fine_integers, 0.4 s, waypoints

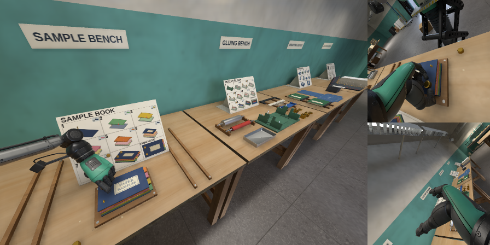R 202 -319 1459, 90 44 8, 41 -89 20, 96, tips 15 -12 123, 21 106 124, 4 106 125, -13 107 122, -28 104 102. L 442 267 864, 0 -2 -100, 57 82 -1, 16, tips 16 -26 107, 18 -68 108, 7 -44 70, -10 -40 62, -22 -40 55. Base. Camera 140 -9 1336, 85 -9 -53, -10 -100 1
20229,-31875,145901,-19081,-6449,-21635,9600,1496,-1203,12306,2111,10565,12424,395,10633,12532,-1254,10669,12162,-2815,10436,10223,44161,26730,86416,9382,29906,-266,1574,1630,-2566,10679,1786,-6830,10805,653,-4450,6989,-979,-4000,6223,-2166,-3971,5533,0,0,0

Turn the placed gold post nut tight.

20239,-31879,145898,-19082,-6448,-21634,9600,1492,-1200,12307,2112,10562,12425,393,10631,12533,-1256,10666,12164,-2816,10434,10224,44372,26526,86467,9364,29843,-101,1503,1744,-2604,10593,1733,-6832,10721,653,-4330,7327,-979,-4100,6523,-2066,-3871,5933,-18,2,3
